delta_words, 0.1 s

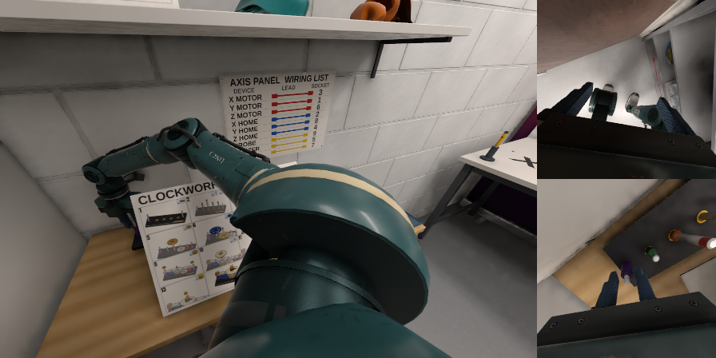R -438 469 421, 0 100 0, 100 0 -1, 29. L -284 647 -115, -8 99 8, 18 -7 98, 110. Base. Head -72 34. Camera 1312, 0 57 82, 100 0 0

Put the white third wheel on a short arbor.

R right 2 up 38 away 1 tipaway 0 open 10 L right 0 B500500500 E501500
